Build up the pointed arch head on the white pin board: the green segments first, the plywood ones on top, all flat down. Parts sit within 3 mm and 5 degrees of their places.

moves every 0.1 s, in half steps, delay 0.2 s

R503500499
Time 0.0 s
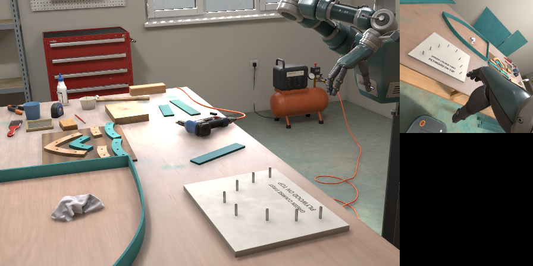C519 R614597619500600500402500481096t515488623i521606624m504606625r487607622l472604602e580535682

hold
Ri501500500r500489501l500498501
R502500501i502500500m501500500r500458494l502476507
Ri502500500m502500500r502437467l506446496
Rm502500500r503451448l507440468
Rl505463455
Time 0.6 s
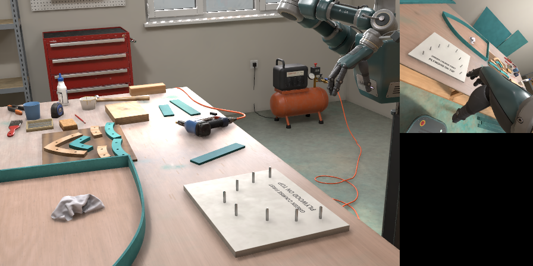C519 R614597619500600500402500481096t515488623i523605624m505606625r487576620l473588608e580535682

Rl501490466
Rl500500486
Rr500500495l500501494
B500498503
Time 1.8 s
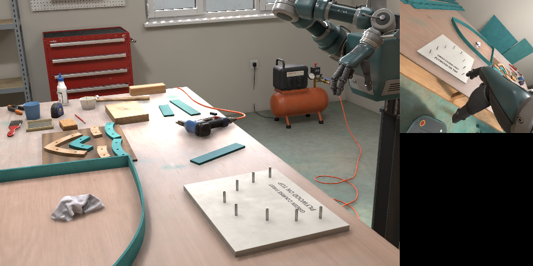C519 R617597622500600501405500469096t515488623i523606624m506606625r490540566l479539560e575535680

B513457576
B514456579
B515455581
B516455582
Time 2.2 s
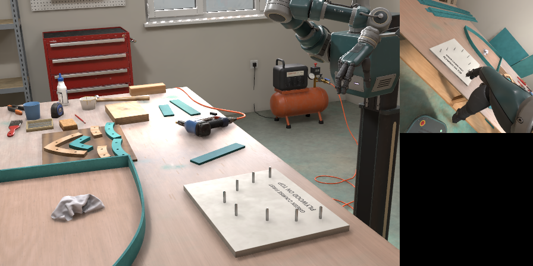C519 R620597628500600500414500450096t515488623i523606624m506606625r490540566l479539560e567535676

B515455582
B514456579
B513458575
B513461570
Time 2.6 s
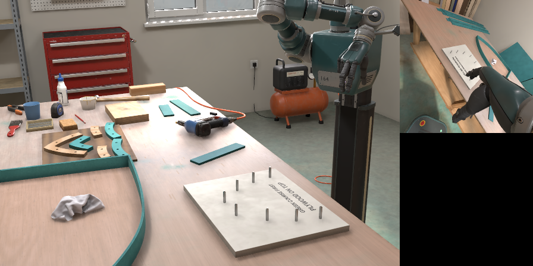C519 R622597637500600500430500428096t515488623i523606624m506606625r490540566l479539560e559535669

B511464564
B510468557
B508473548
B506479539
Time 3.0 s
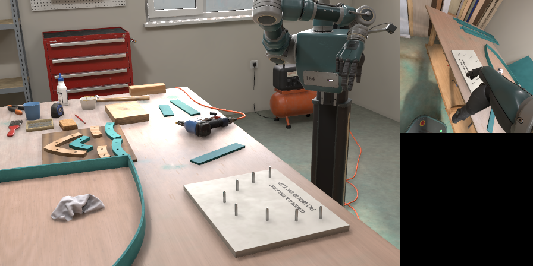C519 R622597643500600500446500416096t515488623i523606624m506606625r490540566l479539560e554535662

B504484529
B503490518
B501495508
hold
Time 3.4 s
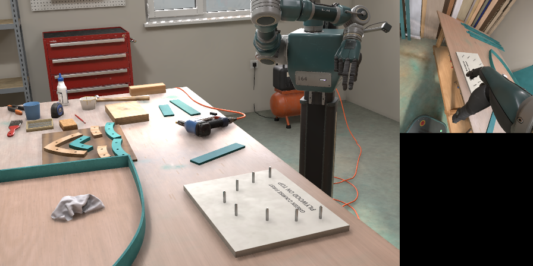C519 R622597646500600500455500411096t515488623i523606624m506606625r490540566l479539560e552535658

hold
hold
hold
hold
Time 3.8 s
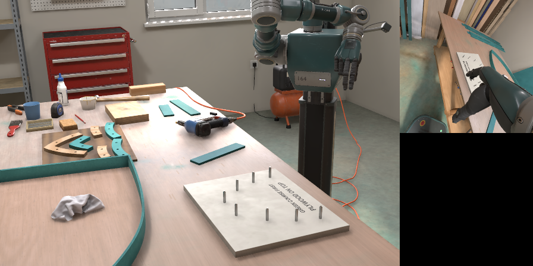C519 R622597647500600500456500410096t515488623i523606624m506606625r490540566l479539560e552535657

hold
R498498500
R493498497
R485496494502500500500
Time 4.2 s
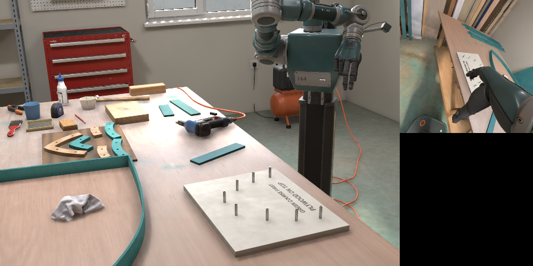C519 R622597647500600500456500410096t515488623i523606624m506606625r490540566l479539560e552535657

R478494491
R472492486504498499500
R465492483504498499500
R457490482504500497500e444504515
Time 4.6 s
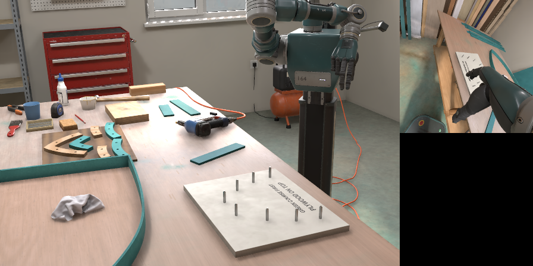C519 R618596645500600502456501410096t515488623i523606624m506606625r490540566l479539560e548536658

R449490481504500497500e438506519
R440492481506498499500e431510523
R434494480508498499500e425518526
R426496479508498499500e422520532
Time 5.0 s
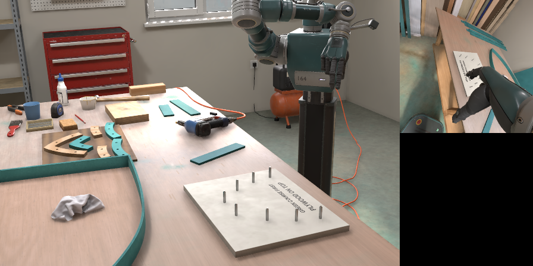C519 R608594641502600505457505410096t515488623i523606624m506606625r490540566l479539560e537537660

R420498482508498497500e417524539
R415502487506498497500e416528545
R410506491506498497500e415532553
R404510494508498497500e416536561
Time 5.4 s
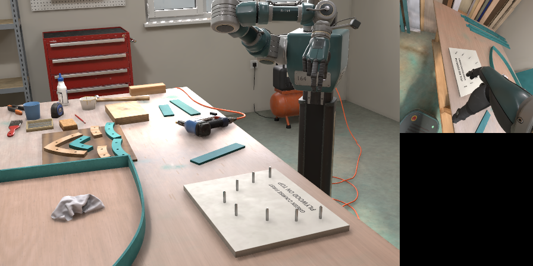C519 R592593636504599511459512410096t515488623i523606624m506606625r490540566l479539560e520541667

R398512497510500497500e417540569
R395516500510500497500e422544575
R389520503508502497500e427548582
R384526508507506495500e433550591
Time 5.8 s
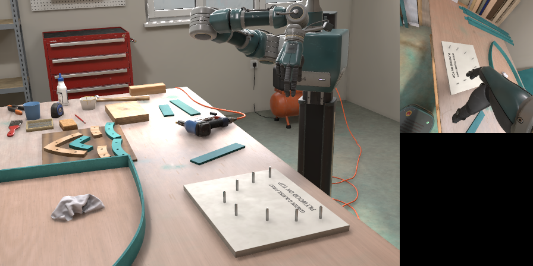C519 R571595635506598517460518410096t515488623i523606624m506606625r490540566l479539560e502548680

R376532511509510493500e438552600
R369536514509512491500e447552607
R362542521509516493500
R357546532509518493500
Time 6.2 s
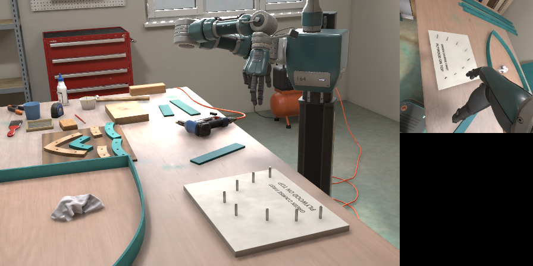C519 R545601636513596523457526414096t515488623i523606624m506606625r490540566l479539560e488559699

R353552545509520493500
R351556559509522493500
R353558571507524495500
R350560579506524497500e509528614
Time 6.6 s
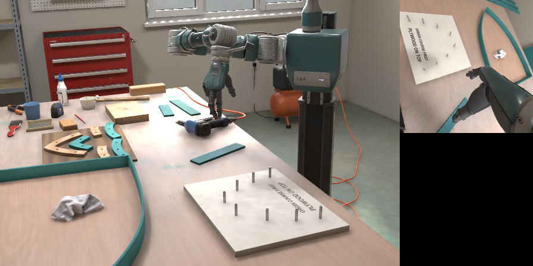C519 R513612644523593527448535422096t515488623i523606624m506606625r490540566l479539560e480570722

R343560587500526500500
R331556597495528505500
R313554611492530513500
R301548627491532524500
